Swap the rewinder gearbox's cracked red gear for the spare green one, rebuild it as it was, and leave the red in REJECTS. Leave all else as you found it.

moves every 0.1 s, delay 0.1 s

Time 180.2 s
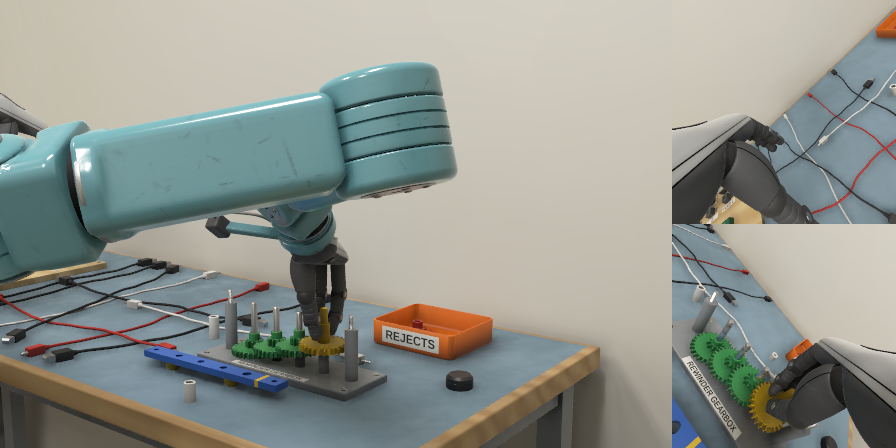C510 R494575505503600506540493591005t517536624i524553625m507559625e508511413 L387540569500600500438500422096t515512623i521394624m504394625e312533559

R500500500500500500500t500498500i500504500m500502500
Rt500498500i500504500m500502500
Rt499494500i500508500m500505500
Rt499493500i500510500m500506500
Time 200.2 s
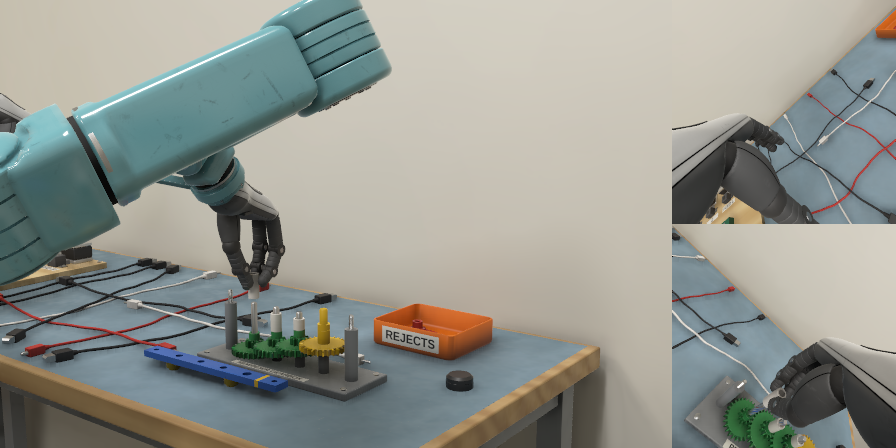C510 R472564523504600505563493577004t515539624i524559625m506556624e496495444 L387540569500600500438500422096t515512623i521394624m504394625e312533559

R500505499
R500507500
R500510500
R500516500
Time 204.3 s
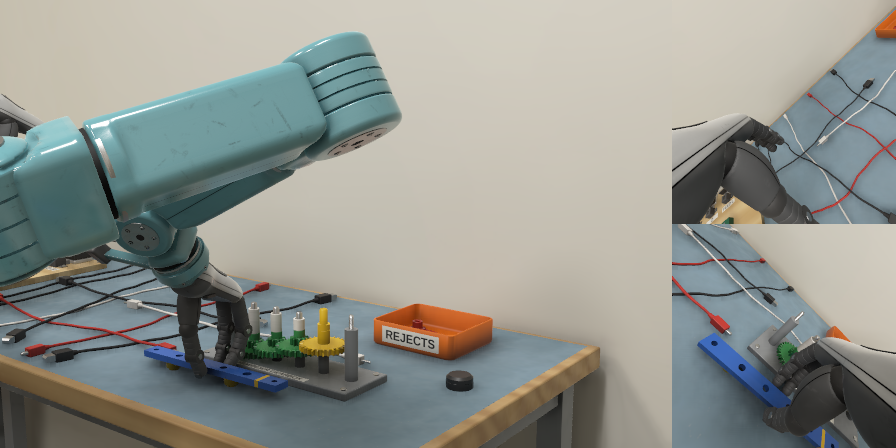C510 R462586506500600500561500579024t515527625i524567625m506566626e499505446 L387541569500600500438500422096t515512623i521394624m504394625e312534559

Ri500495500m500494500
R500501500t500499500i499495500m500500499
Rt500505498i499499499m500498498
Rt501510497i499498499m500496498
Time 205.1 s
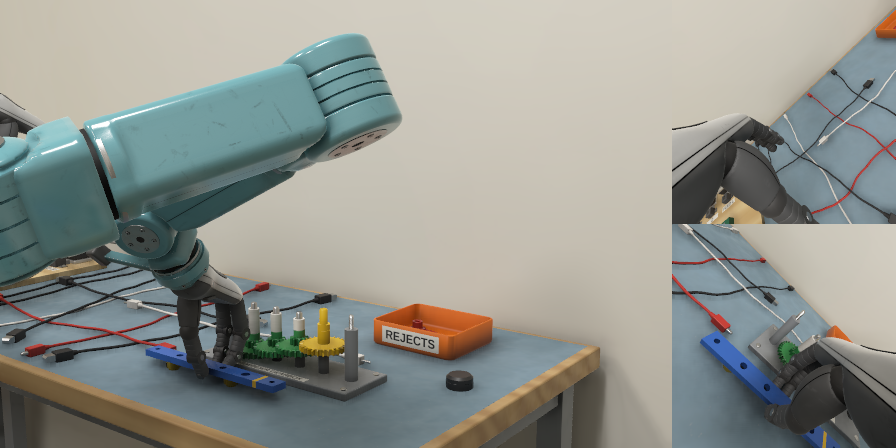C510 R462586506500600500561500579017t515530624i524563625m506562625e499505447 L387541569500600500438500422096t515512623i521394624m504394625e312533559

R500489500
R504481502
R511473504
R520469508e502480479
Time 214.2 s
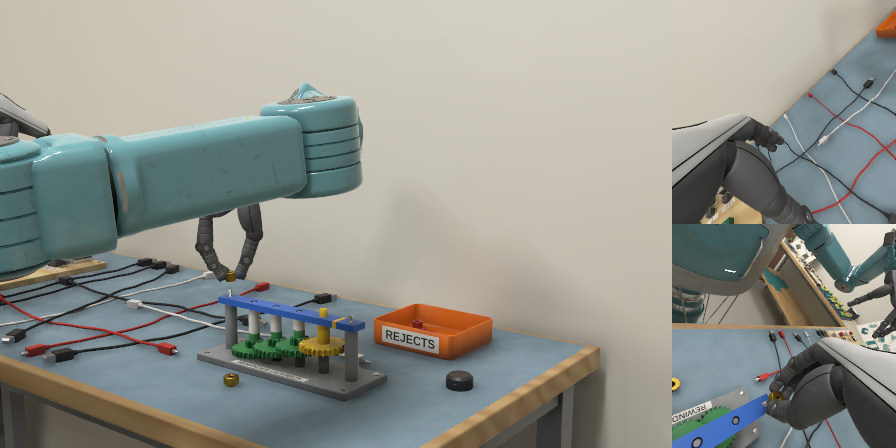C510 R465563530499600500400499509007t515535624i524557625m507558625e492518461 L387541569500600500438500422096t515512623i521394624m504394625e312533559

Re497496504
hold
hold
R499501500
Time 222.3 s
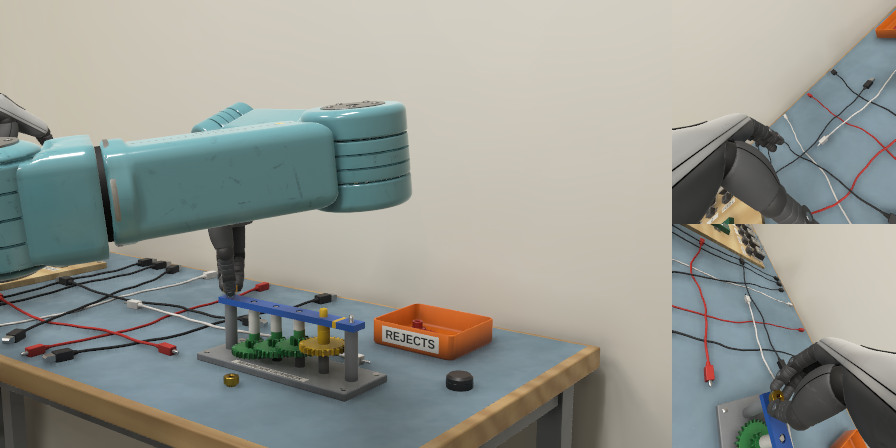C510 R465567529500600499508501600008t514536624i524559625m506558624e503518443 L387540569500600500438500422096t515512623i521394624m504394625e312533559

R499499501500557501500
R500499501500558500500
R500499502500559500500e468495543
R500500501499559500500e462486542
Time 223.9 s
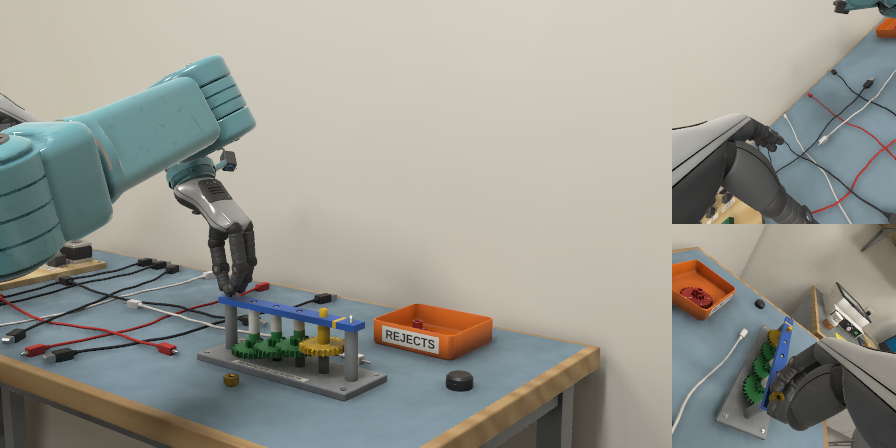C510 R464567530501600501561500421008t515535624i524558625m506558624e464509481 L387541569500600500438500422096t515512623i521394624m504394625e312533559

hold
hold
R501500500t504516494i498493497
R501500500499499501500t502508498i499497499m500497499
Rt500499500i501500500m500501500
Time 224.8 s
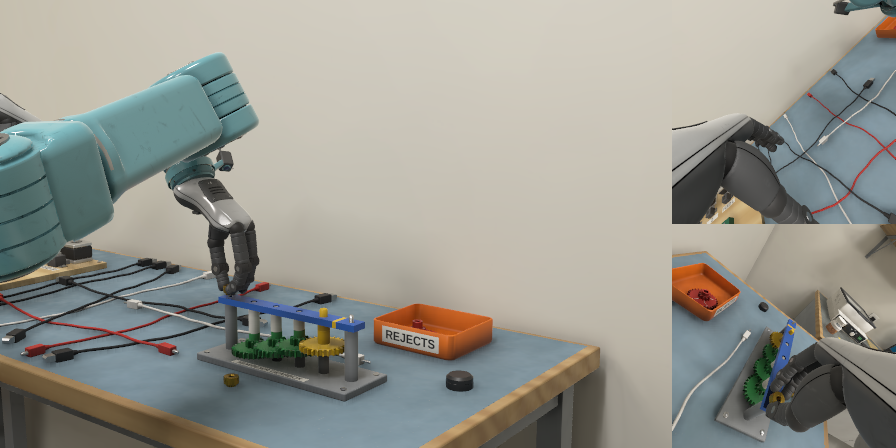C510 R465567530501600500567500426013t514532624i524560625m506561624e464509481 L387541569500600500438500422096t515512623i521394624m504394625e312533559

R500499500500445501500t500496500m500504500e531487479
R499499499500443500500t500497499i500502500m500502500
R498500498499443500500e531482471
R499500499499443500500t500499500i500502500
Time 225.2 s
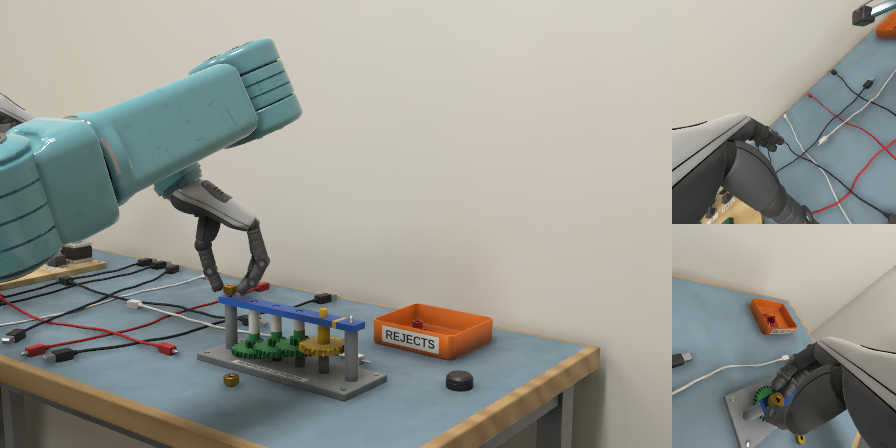C510 R465567530500600500600500495019t515529624i524563625m506564625e476505473 L387541569500600500438500422096t515512623i521394624m504394625e312533559

R500500499500443500500m500501500
R499500499500443500500m500501501
R499500499500443500500
R500500499500444500500m500501500
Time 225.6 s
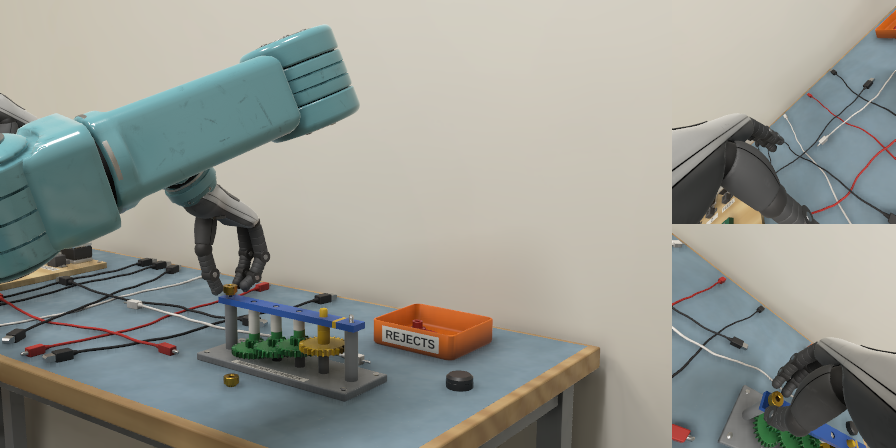C510 R464567530500600500571500570022t515528624i524565625m506565625e490502459 L387540569500600500438500422096t515512623i521394624m504394625e312533559

R501500499500446500500i500501500e524510464
R501500499500449500500
R501500500500453500500
R501501501500457501500
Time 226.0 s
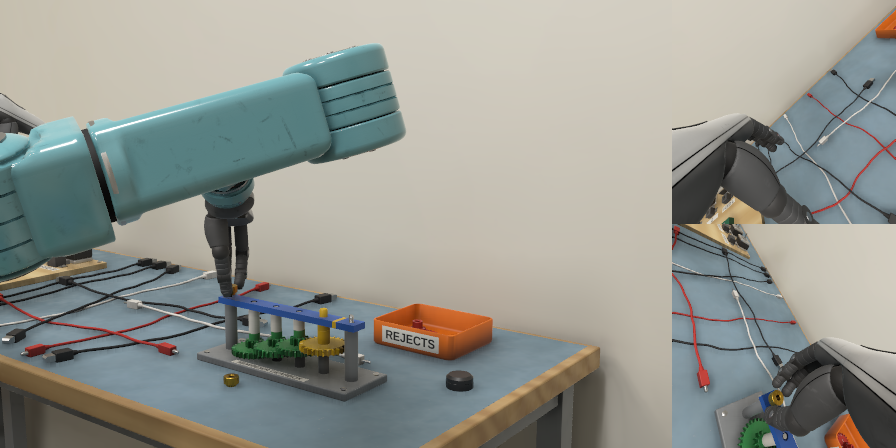C510 R465567529501600500503500600022t515528624i524566625m506566625e500506444 L387540569500600500438500422096t515512623i521394624m504394625e312533559

R501501502500459500500
R501500502500458500500e503533505
R501500501500455499500e498544515
R501501500500452499500t500505500i500497500m500496500e491541524
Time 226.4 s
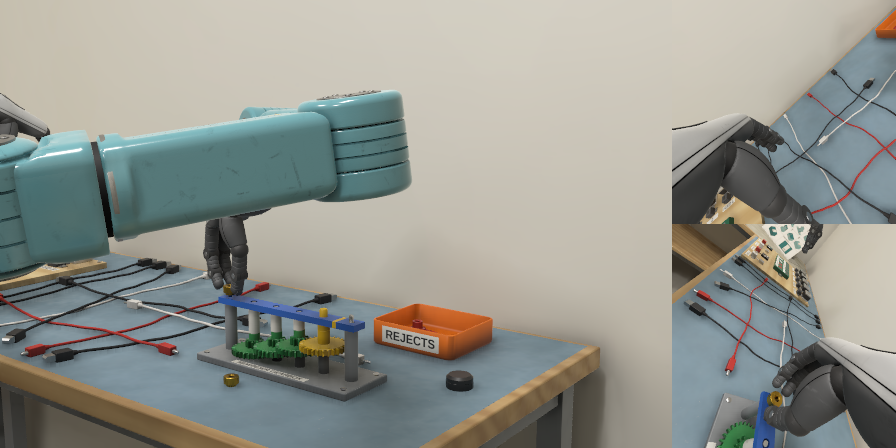C510 R465567530500600500445500583022t515528624i524566625m506566625e503515443 L387541569500600500438500422096t515512623i521394624m504394625e312533559

R501501500500447499500
R500501500499444499500i500497500
R500501501500443499500t500504500i500496500m500496500
R499500500500453500500m500496500
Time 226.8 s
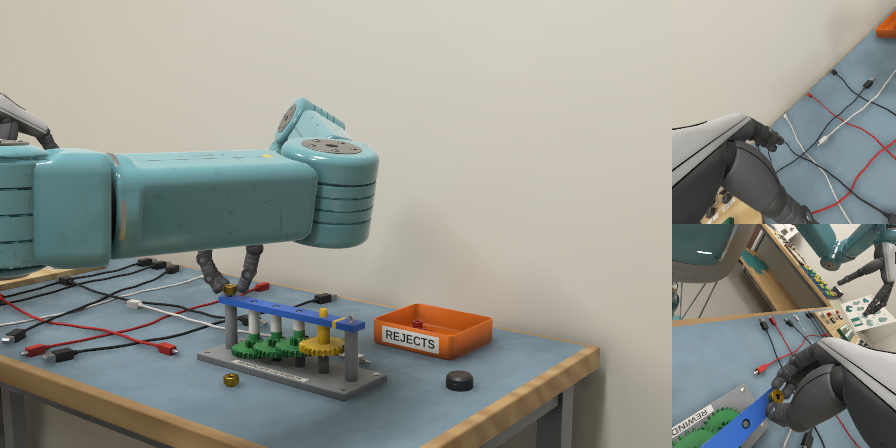C510 R465567530500600500402500522014t515533624i524563625m506562625e496527456 L387540569500600500438500422096t515512623i521394624m504394625e312533559

R499500500500475499500t500504500i500496500m500496500
R500500500500504498500t500499500i500496500m500501500
R501500500500532498500i500496500e525499472
R501500500500550499500t500505499i499500500m500498500
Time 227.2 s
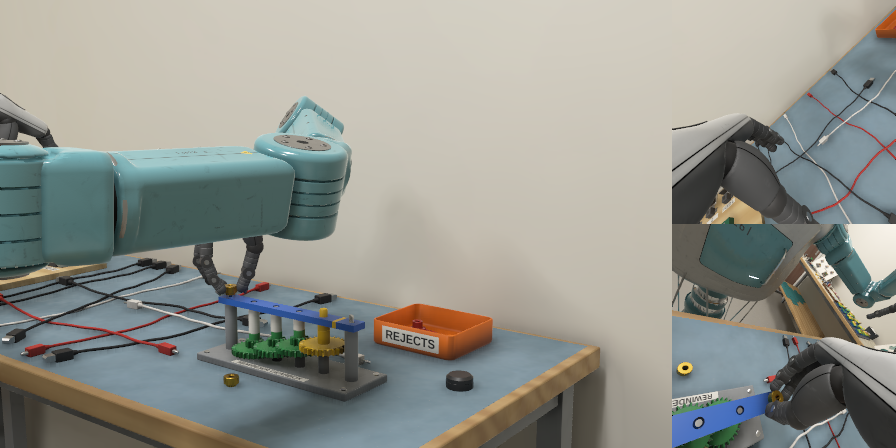C510 R465567530500600500400500502012t515533625i524559625m506560625e489527465 L387541569500600500438500422096t515512623i521394624m504394625e312533559

R501500499500557500500t501513496i498497498m500494498
R500499500501556501500t502519494i498493497m500491497e525490457
R500499500501552501500t502519493i498490496m500490495
R500499500501548501500m500491496
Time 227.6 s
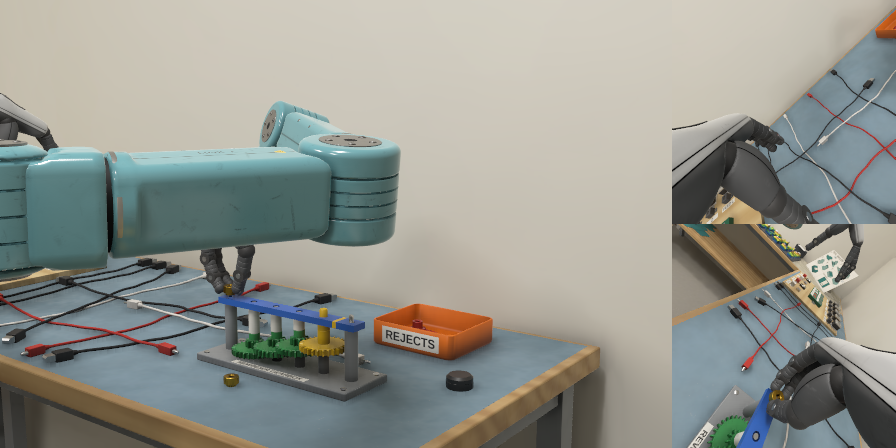C510 R465567529501600499430501572008t515536624i524559625m506559625e501526448 L387540569500600500438500422096t515512623i521394624m504394625e312533559

R499499500501546501500
R499499500501545501500i498491497
R499499500500547501500
R499499501500551501500
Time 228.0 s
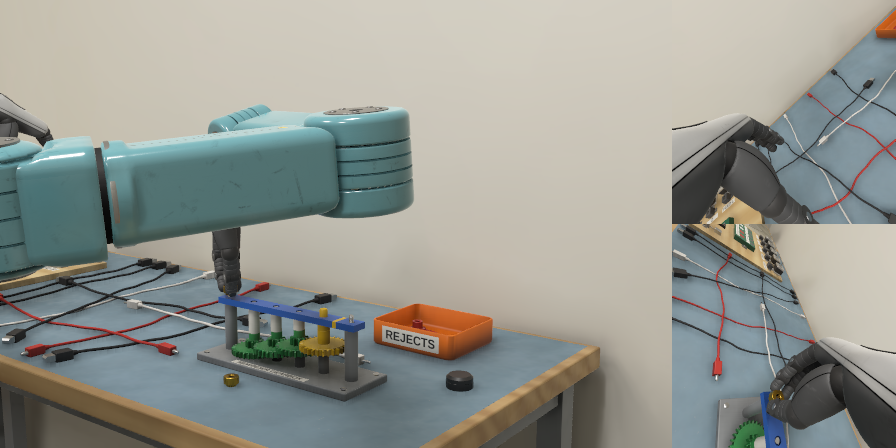C510 R465568529501600500490501599008t515536624i524559625m507559625e503519442 L387541569500600500438500422096t515512623i521394624m504394625e312533559

R499499501500555501500
R499499501501557500500
R500499502500558500500
R500499502500558500500e468496543
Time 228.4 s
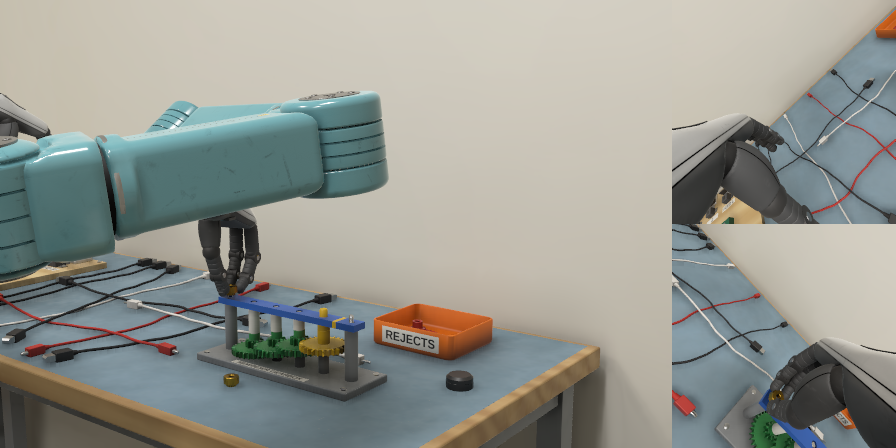C510 R464567529500600500563500578008t515536624i524559625m507559625e498516452 L387540569500600500438500422096t515512623i521394624m504394625e312533559

R500500501500558500500e463487541
R500500501499558500500e458474537
R501500501499559500500e454470533
R501500501500559500500e458487529
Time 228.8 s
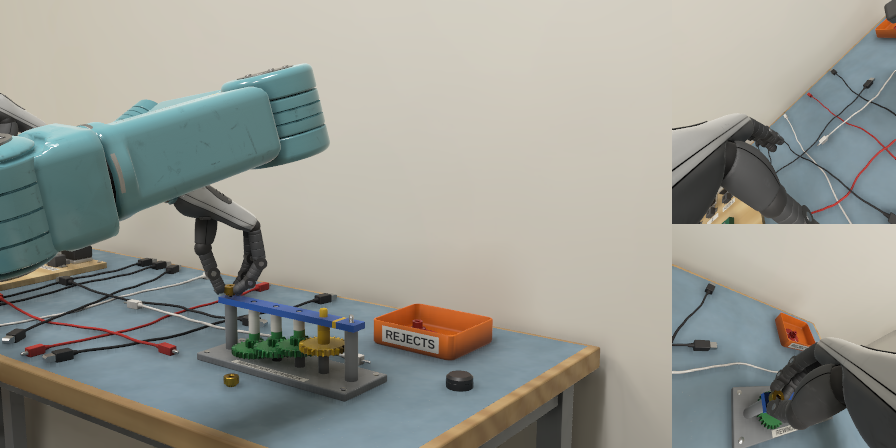C510 R464567530499600500600501507008t515535624i524558625m507558625e484510468 L387541569500600500438500422096t515512623i521394624m504394625e312533559

R502499501500559500500
R502500500499559500500e466512522
R502500500499550500500i499493497e468504518
R501500500500528500500
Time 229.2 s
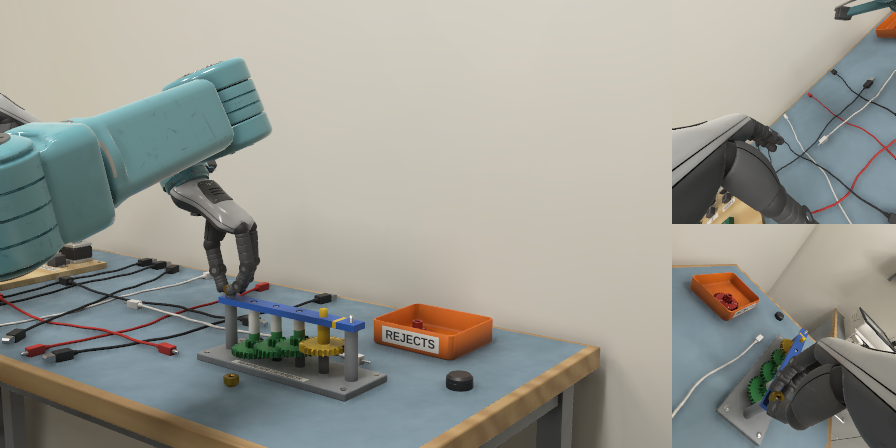C510 R464567530500600500572500431008t514535624i524558625m507558625e468510479 L387541569500600500438500422096t515512623i521394624m504394625e312533559

hold
R501500500500502501500
hold
Rt503519493i498495498m499491495
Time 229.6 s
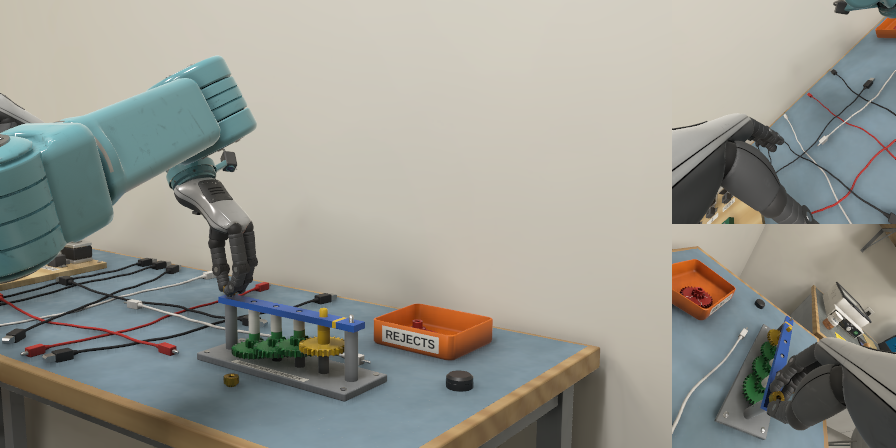C510 R464567530500600501561500420008t514535624i524557624m507558625e464510481 L387540569500600500438500422096t515512623i521394624m504394625e312533559

R500500500500500500500
hold
hold
hold
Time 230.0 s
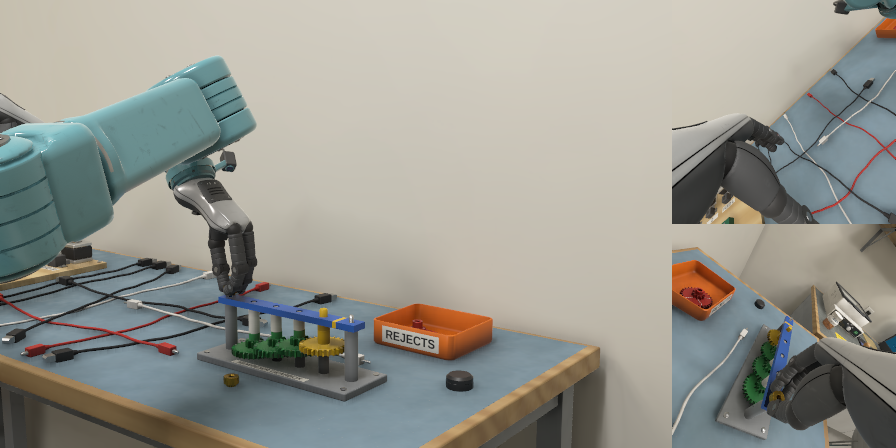C510 R464567530501600501561500421008t514535624i523558625m506558624e464510481 L387541569500600500438500422096t515512623i521394624m504394625e312533559

R500500500500500500500
hold
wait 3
R501500500499499501500t502510497i500496499m500495498
R501500499499498502500t500501500i500499500m500499500
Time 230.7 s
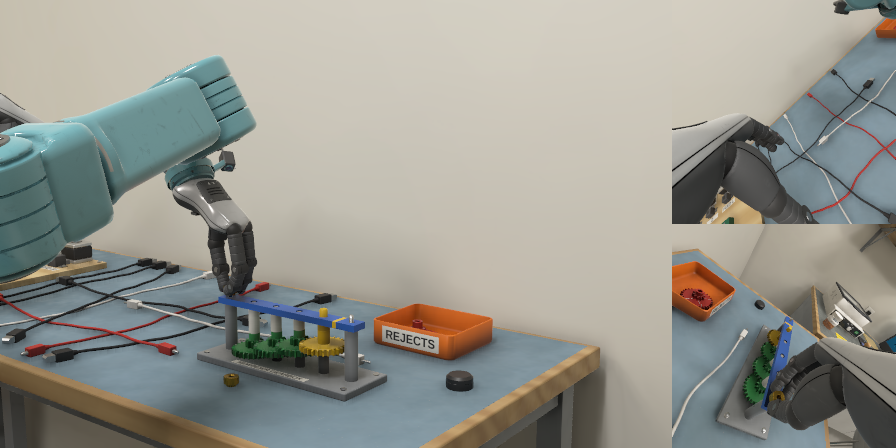C510 R464567530502600501561500421008t514536624i523559625m506558624e464509481 L387541569500600500438500422096t515512623i521394624m504394625e312533559

R501500499499498502500t500499500i500501500m500501500
R501500500499494501500t500499500i499502500m500502500
R500500500499476501500t500499500i500503500m500502500e515501493
R500500500499456501500t500499500i500503500m500503500e528499485
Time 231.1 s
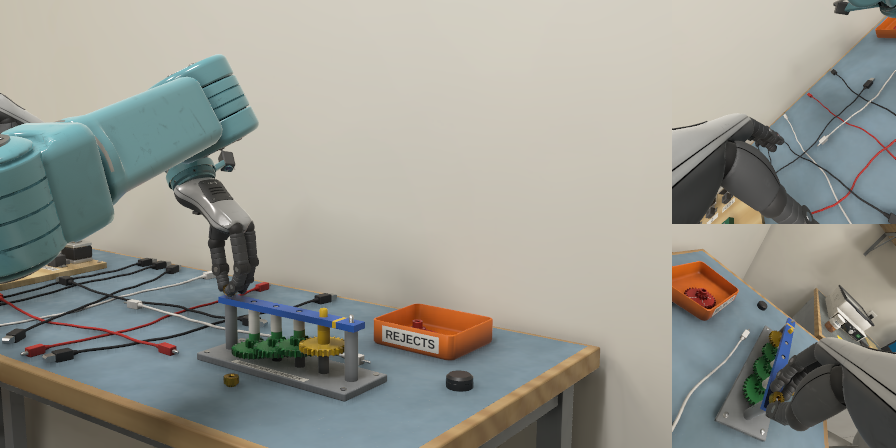C510 R465567530501600500564500424012t514533625i523560625m506560625e464509481 L387541569500600500438500422096t515512623i521394624m504394625e312533559

R500500500500445500500t500495499i500504500m500505500e530487480
R499499499500443500500t501495499
R498500498500443500500t501495499i500503500e531481471
R499500498500443500500t501498500e536493467
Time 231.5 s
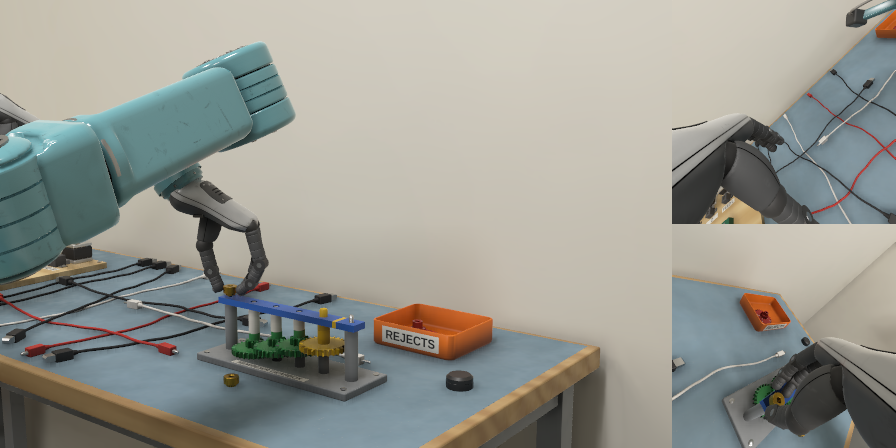C510 R465567530500600500599500484020t514529624i523564625m506565625e476505473 L387541569500600500438500422096t515512623i521394624m504394625e312534559

R499500498499443500500t500500501i500501501
R500500499499443500500e536503461
R500500500500443500500
R500500499500443500500t500501500e529505459
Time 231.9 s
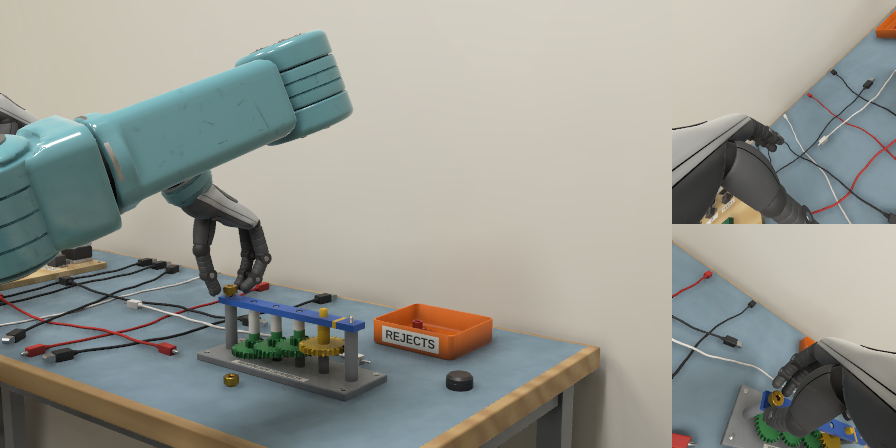C510 R465567530500600500578500562024t515527624i523566626m506566625e490503459 L387541569500600500438500422096t515512623i521394624m504394625e312533559

R500500499500446500500
R501500500500449500500
R501500501500453501500
R501500501500457501500
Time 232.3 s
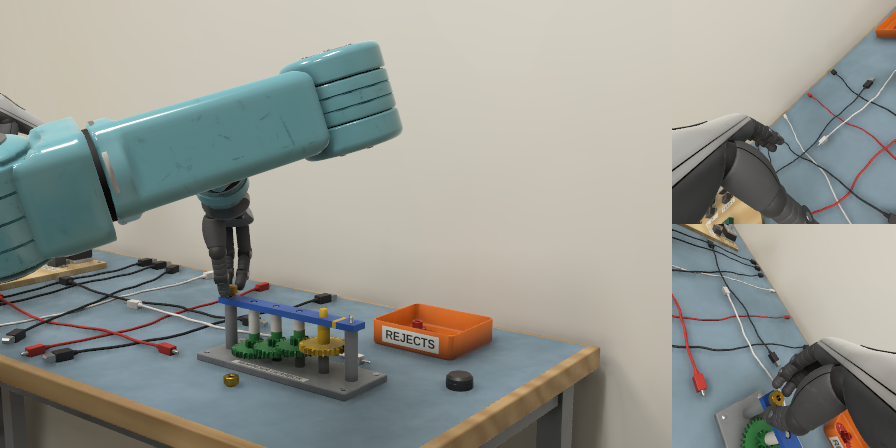C510 R464567529501600500511500599023t515528625i523565626m506566625e500507444 L387541569500600500438500422096t515512623i521394624m504394625e312533559

R501500501500459500500
R501500501500458499500e503533505
R501500501500456499500e498544515
R501502500500452500500t500505500i500494500m501496500e491541524
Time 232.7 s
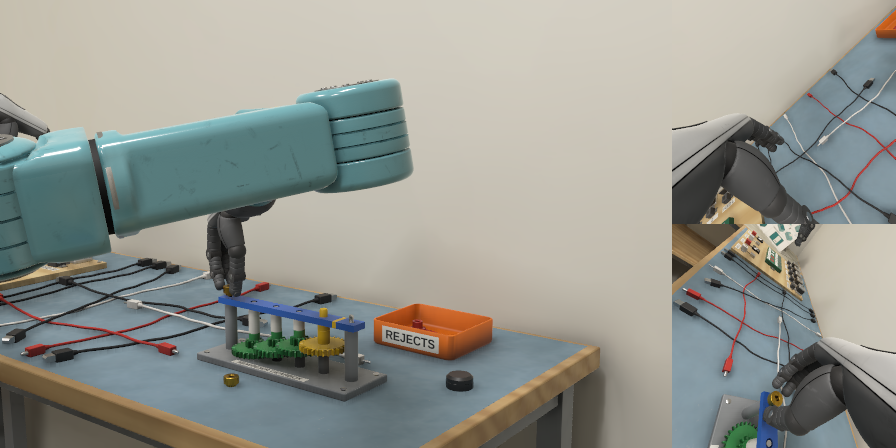C510 R465567530500600500452500588023t515528624i523565626m506566625e503516443 L387540569500600500438500422096t515512623i521394624m504394625e312533559

R501501500500447500500
R500501500500444499500t500505500i500494500m500496501
R500501501500443499500t500505500i500498499m500495500
R500500501500453499500t500505500i500499499m500495500
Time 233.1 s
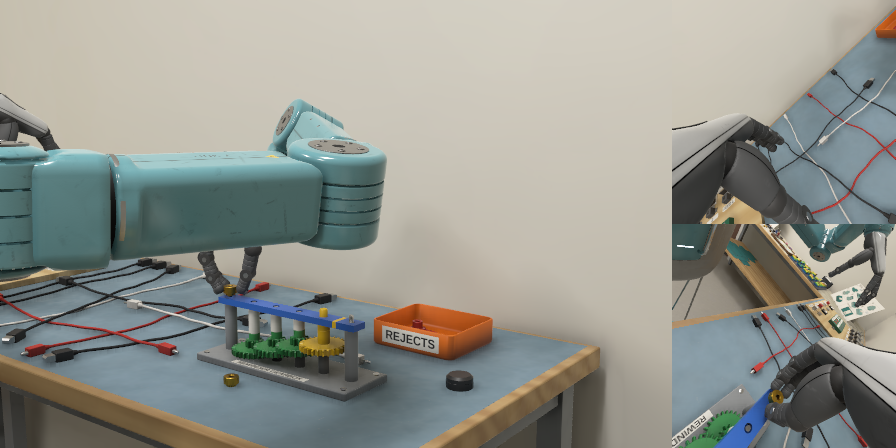C510 R465567530499600500405500532014t515532625i524561626m507562625e496528456 L387540569500600500438500422096t515512623i521394624m504394625e312533559

R500500500500475499500t499500500m500494500
R501500500500504498500t500506498i500496499m500498499
R501500500500533498500t501514495i499492498m499496497e525500471
R502500499500550499500t501517494i499492498m499495496
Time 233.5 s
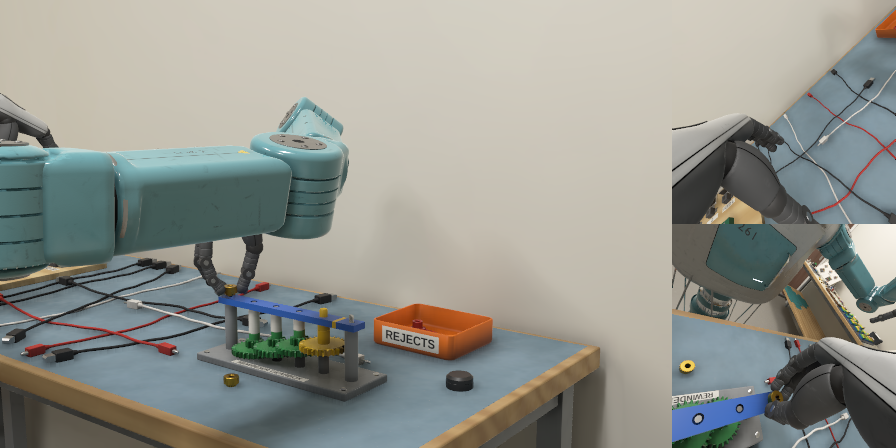C510 R465567530499600500400499495011t515533625i524560625m507558626e488527466 L387541569500600500438500422096t515512623i521394624m504394625e312533559

R501499499501557500500t502517494i498492498m499494497e533496452
R500499500501556501500t502517494i498490497m500492497
R499498500501552501500t503517493i498489496m500492496
R499498500501548501500e510480477
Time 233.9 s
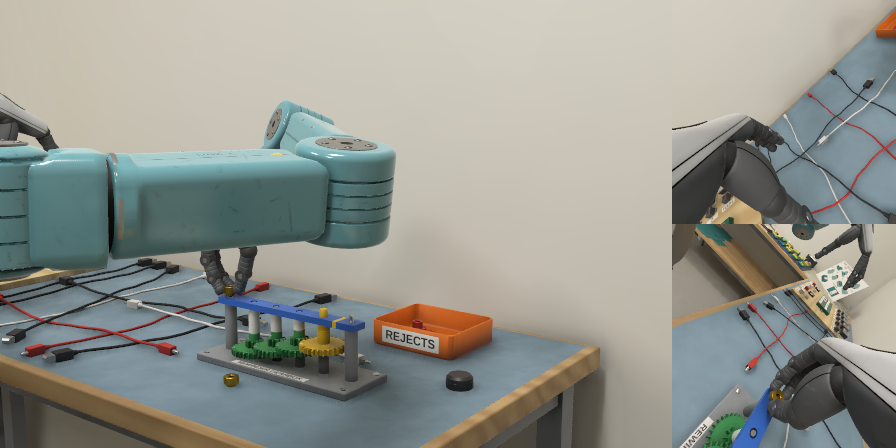C510 R465568530501600499424501565008t515536624i524559626m506558625e501526448 L387541569500600500438500422096t515512623i521394624m504394625e312533559

R499499500501546501500t503518493
R499498500501545501500
R499498500501547501500e497492506
R499499500500551501500
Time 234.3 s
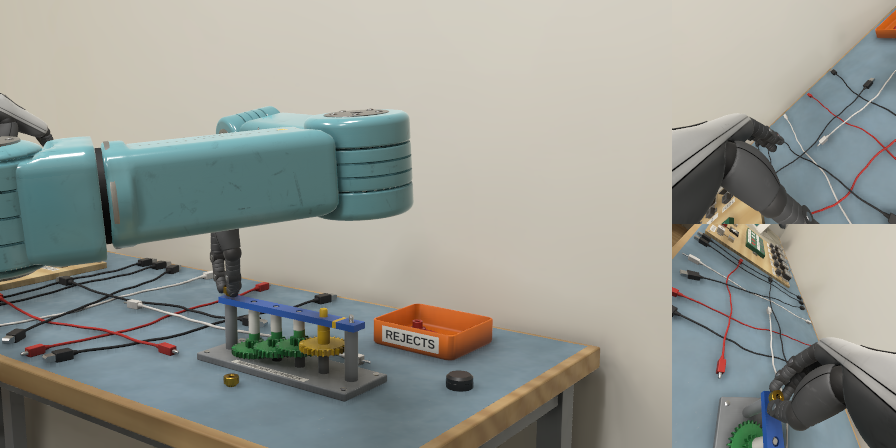C510 R465568529501600499481501598007t515536624i525558625m506558624e503519442 L387540569500600500438500422096t515512623i521394624m504394625e312533559

R499499501500555501500
R499499501500557500500e479491537
R499499501500558500500
R500499502500558500500e468495543
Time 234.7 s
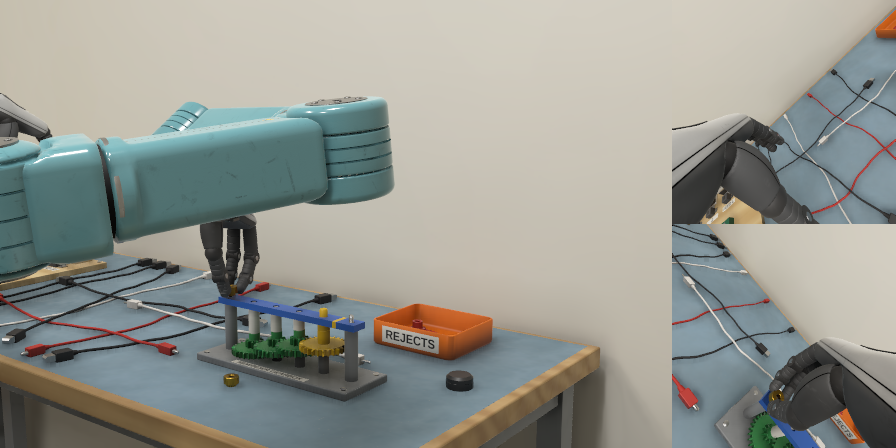C510 R465568529499600500555501584007t514536624i525558625m506558624e498516452 L387540569500600500438500422096t515512623i521394624m504394625e312534559

R500499501499558500500e463487541
R500499501499558500500e457474538
R500500501499559499500t505519493m500494497e454471533
R501499501500559499500e457487530
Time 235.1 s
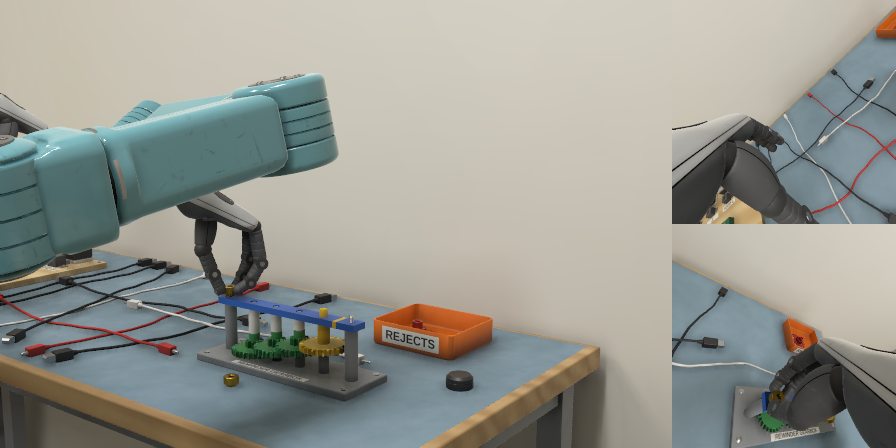C510 R464568530499600500599501517007t514535624i525557625m506558624e484511468 L387540569500600500438500422096t515512623i521394624m504394625e312533559

R501499501500559500500
R502500500499559501500e467512522
R502500500499550501500e468503518
R501499500500528500500
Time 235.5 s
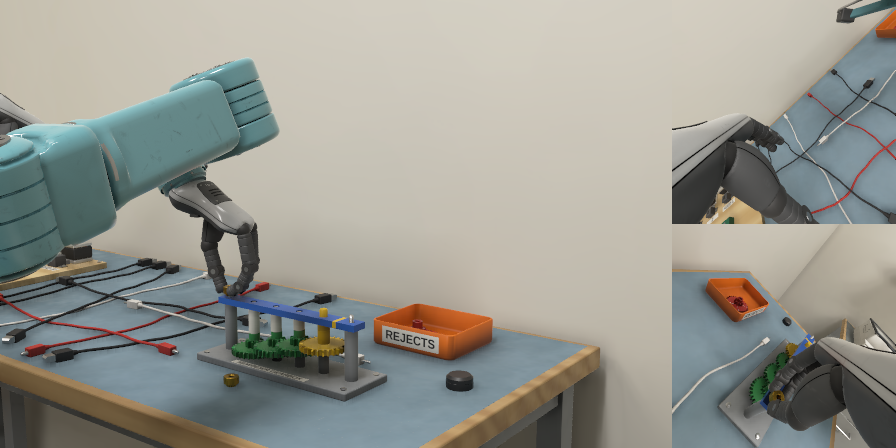C510 R464568530500600500578500438007t514535624i525557625m506558624e468510479 L387540569500600500438500422096t515512623i521394624m504394625e312533559

R501499500500510500500
hold
hold
R500500500500500500500
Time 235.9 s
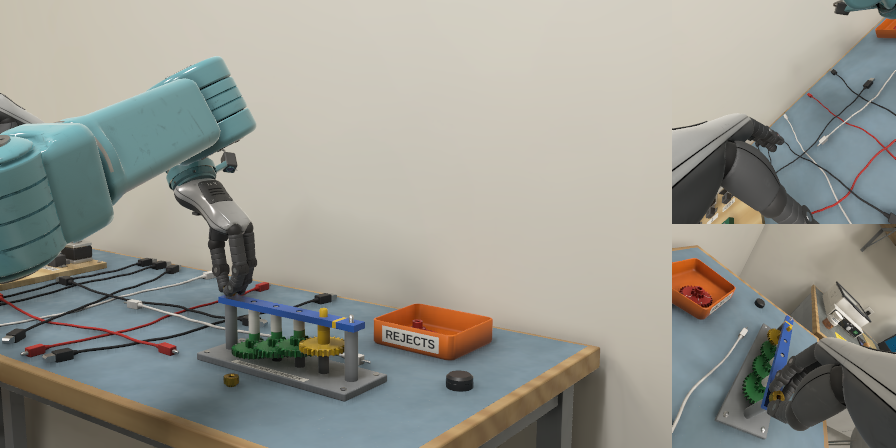C510 R464568530500600500561500420007t514535624i525557625m506558624e463510482 L387540569500600500438500422096t515512623i521394624m504394625e312533559

hold
hold
Rt506519493i497490496
Rt506518494m500494498
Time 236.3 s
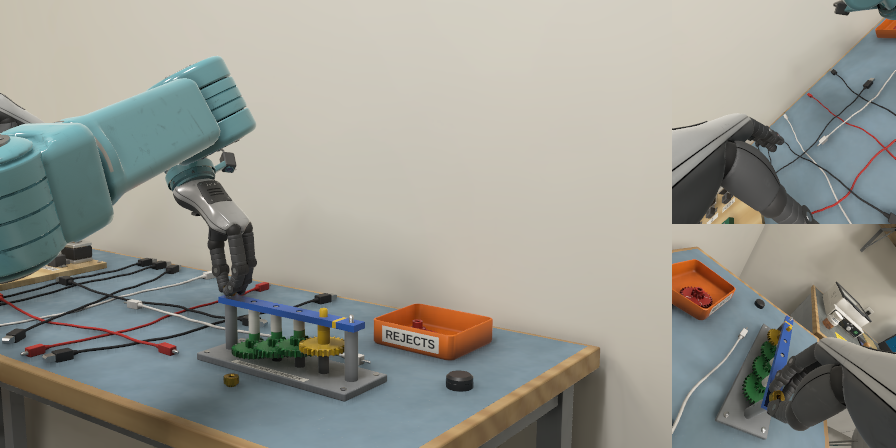C510 R464568530501600501561500421007t514535624i525557625m506558624e463510482 L387540569500600500438500422096t515512623i521394624m504394625e312533559

R501500500t503509497i499495498m500497499
R502499500499499501500t499500500i501500500m500501500
R502499500499498501500t499499500i500501500
R501500500499497501500t500499500i500502500m500502500
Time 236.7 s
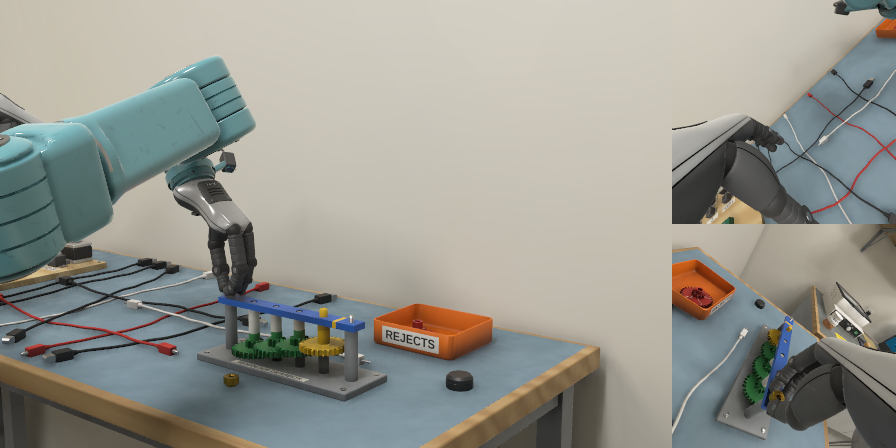C510 R464568530501600500561500421009t515534624i525558625m506559625e463510482 L387540569500600500438500422096t515512623i521394624m504394625e312533559

R500501499499484501500t501499500i500503500m500502500e511501495
R500500499499462501500t501498500i500504500m500503500e526501487
R499499500500448501500t501495500i500506500m500505500e532490479
R499499500500443500500m500504500e530481476
